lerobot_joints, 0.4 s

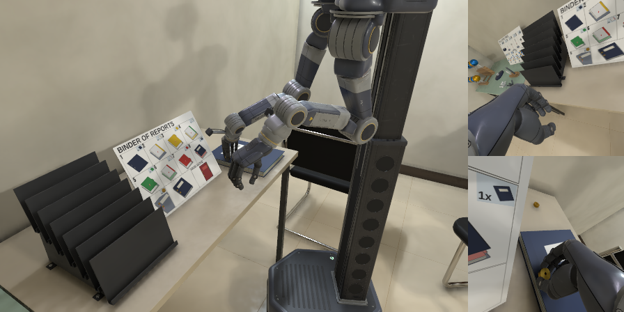R joints 17 20 -55 58 -19 -83 113, 461 -205 45, 0 0 -100, 29 -96 0, 16, tips 16 32 124, 21 62 125, 3 63 125, -13 59 121, -28 61 109. L joints 55 -20 -21 126 6 -72 -22, 344 301 240, 0 0 -100, -97 -26 0, 20, tips 15 -29 124, 21 -64 126, 4 -64 125, -12 -65 122, -28 -67 109. Torso joints 759. Base. Camera 296 1095 739, 9 -88 -47, -100 -10 -1
{"right_j1.pos": 16.8, "right_j2.pos": 20.4, "right_j3.pos": -55.3, "right_j4.pos": 57.6, "right_j5.pos": -18.7, "right_j6.pos": -82.6, "right_j7.pos": 112.9, "right_grip.pos": 16, "right_thumb_x.pos": 16.2, "right_thumb_y.pos": 32.1, "right_thumb_z.pos": 123.9, "right_index_x.pos": 20.8, "right_index_y.pos": 62.4, "right_index_z.pos": 124.9, "right_middle_x.pos": 3.4, "right_middle_y.pos": 63.2, "right_middle_z.pos": 125.3, "right_ring_x.pos": -12.7, "right_ring_y.pos": 58.9, "right_ring_z.pos": 121.5, "right_little_x.pos": -27.8, "right_little_y.pos": 60.8, "right_little_z.pos": 109.3, "left_j1.pos": 54.6, "left_j2.pos": -20.3, "left_j3.pos": -21.1, "left_j4.pos": 125.5, "left_j5.pos": 6.0, "left_j6.pos": -71.9, "left_j7.pos": -21.9, "left_grip.pos": 21, "left_thumb_x.pos": 15.1, "left_thumb_y.pos": -29.4, "left_thumb_z.pos": 124.2, "left_index_x.pos": 21.0, "left_index_y.pos": -64.2, "left_index_z.pos": 125.5, "left_middle_x.pos": 4.1, "left_middle_y.pos": -64.5, "left_middle_z.pos": 125.3, "left_ring_x.pos": -12.5, "left_ring_y.pos": -65.0, "left_ring_z.pos": 121.7, "left_little_x.pos": -27.6, "left_little_y.pos": -67.2, "left_little_z.pos": 109.2, "t1.pos": 759.3, "forward.pos": 0.0, "left.pos": 0.0, "turn_left.pos": 0.0}

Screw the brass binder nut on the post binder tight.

{"right_j1.pos": 15.8, "right_j2.pos": 20.9, "right_j3.pos": -54.6, "right_j4.pos": 57.2, "right_j5.pos": -17.6, "right_j6.pos": -83.8, "right_j7.pos": 114.3, "right_grip.pos": 1, "right_thumb_x.pos": 15.3, "right_thumb_y.pos": 44.2, "right_thumb_z.pos": 119.9, "right_index_x.pos": 21.1, "right_index_y.pos": 56.9, "right_index_z.pos": 122.9, "right_middle_x.pos": 4.0, "right_middle_y.pos": 56.5, "right_middle_z.pos": 122.9, "right_ring_x.pos": -12.7, "right_ring_y.pos": 59.6, "right_ring_z.pos": 121.5, "right_little_x.pos": -27.0, "right_little_y.pos": 61.0, "right_little_z.pos": 109.3, "left_j1.pos": 54.6, "left_j2.pos": -20.4, "left_j3.pos": -21.0, "left_j4.pos": 125.7, "left_j5.pos": 6.2, "left_j6.pos": -71.9, "left_j7.pos": -22.1, "left_grip.pos": 20, "left_thumb_x.pos": 15.1, "left_thumb_y.pos": -29.8, "left_thumb_z.pos": 124.4, "left_index_x.pos": 21.0, "left_index_y.pos": -64.7, "left_index_z.pos": 125.5, "left_middle_x.pos": 4.1, "left_middle_y.pos": -64.0, "left_middle_z.pos": 125.5, "left_ring_x.pos": -12.5, "left_ring_y.pos": -64.9, "left_ring_z.pos": 121.7, "left_little_x.pos": -27.6, "left_little_y.pos": -67.1, "left_little_z.pos": 109.1, "t1.pos": 759.4, "forward.pos": 0.0, "left.pos": -0.1, "turn_left.pos": 0.0}
